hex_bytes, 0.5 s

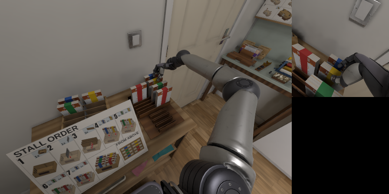R 60 458 560, -35 92 -20, -49 0 87, 17, tips 13 19 104, 13 60 105, 6 36 62, -8 34 55. Base. Head -29 49. Camera 650, 0 75 66, 100 0 0

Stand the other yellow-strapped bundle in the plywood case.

7C4800871800800800EC67FC83B8008017B8801800800800800800800800800800800800
